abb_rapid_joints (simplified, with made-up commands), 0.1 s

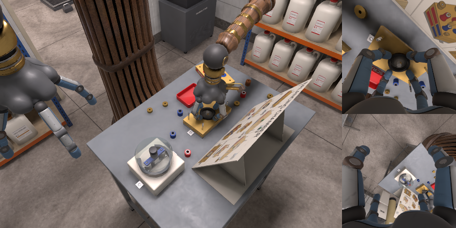R joints 107 106 -84 117 107 -88 -73, 412 -627 373, 0 0 -100, 10 99 0, 195, tips 0 -110 179, 109 0 179, 0 109 179, -109 0 179. L joints 9 81 -107 98 -101 75 79, 554 -129 52, -1 0 -100, 98 -21 -1, 65, tips 0 42 178, 42 0 178, 0 -43 179, -44 0 178. Torso joints 403. Base. Camera 868 -687 816, -43 46 -78, 76 65 -5
T_ROB_R: MoveAbsJ [106.9,106.2,-83.8,117.2,107.1,-87.9,-73.2], v10, fine, tool0;
T_ROB_R: g_MoveTo 195.4;
T_ROB_R: Set_thumb [0.0,-109.6,178.9];
T_ROB_R: Set_index [109.4,0.0,179.0];
T_ROB_R: Set_middle [0.0,109.4,179.0];
T_ROB_R: Set_ring [-109.4,0.0,179.0];
T_ROB_L: MoveAbsJ [9.2,81.3,-106.6,97.8,-101.0,74.7,79.0], v10, fine, tool0;
T_ROB_L: g_MoveTo 65.4;
T_ROB_L: Set_thumb [0.0,41.6,178.3];
T_ROB_L: Set_index [41.5,-0.2,178.3];
T_ROB_L: Set_middle [-0.4,-43.4,178.8];
T_ROB_L: Set_ring [-43.9,-0.1,178.4];
Set_torso [403.5];
Set_base [0.0,0.0,0.0];

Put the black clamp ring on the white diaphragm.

T_ROB_L: MoveAbsJ [9.2,81.2,-106.7,97.7,-101.0,74.6,79.0], v10, fine, tool0;
T_ROB_L: g_MoveTo 73.5;
T_ROB_L: Set_thumb [0.0,45.9,178.3];
T_ROB_L: Set_index [45.7,-0.2,178.3];
T_ROB_L: Set_middle [-0.3,-47.6,178.8];
T_ROB_L: Set_ring [-44.0,-0.1,177.9];
Set_base [0.0,-0.1,0.0];
